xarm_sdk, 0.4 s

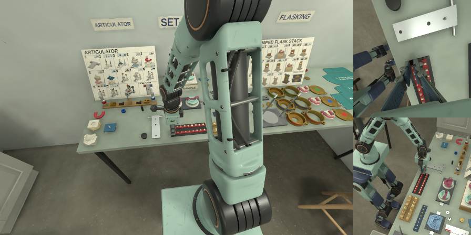R 405 103 34, 1 0 -100, 100 0 1, 10. Base. Camera -5 127 674, 61 -7 -79, -11 -99 0
arm.set_servo_cartesian([404.9, 103.4, 33.6, 179.7, 0.1, 89.9])
arm.set_gripper_position(64)
base.move(0.0, 0.0, 0.0)

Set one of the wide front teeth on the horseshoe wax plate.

arm.set_servo_cartesian([404.5, 103.5, 27.7, 179.7, 0.1, 89.9])
base.move(-0.1, -0.2, 0.0)
